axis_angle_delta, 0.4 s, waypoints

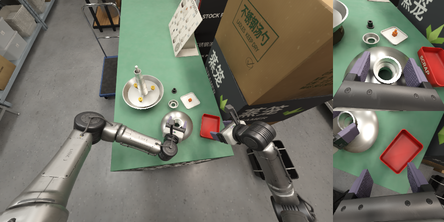R 404 -232 160, 36 30 -88, 64 -76 0, 74. L 459 -40 84, 91 -26 -33, -27 -96 0, 72. Base. Camera 221 4 715, 43 3 -90, 6 -100 0

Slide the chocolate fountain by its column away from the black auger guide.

right position: 0.0 0.0 0.0
left position: -0.8 1.7 4.0; rotation: 0.00 0.01 -1.00 2.8
base: 0.0 0.0 0.0
